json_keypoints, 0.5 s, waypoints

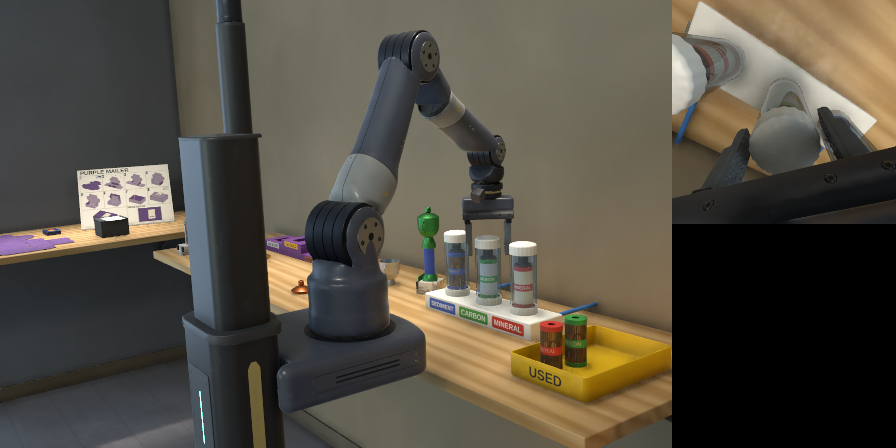R 522 133 164, 0 0 -100, -77 64 0, 71. Base. Camera -588 -1045 503, 51 84 -16, 85 -52 -5
{"arm": {"points": [521.5, 132.6, 283.5, 556.5, 103.5, 163.6, 486.7, 161.5, 163.5]}, "base": [0.0, 0.0, 0.000]}

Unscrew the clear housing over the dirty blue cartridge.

{"arm": {"points": [520.6, 135.8, 328.3, 555.8, 106.6, 208.3, 486.4, 166.5, 208.3]}, "base": [0.1, 0.0, 0.000]}
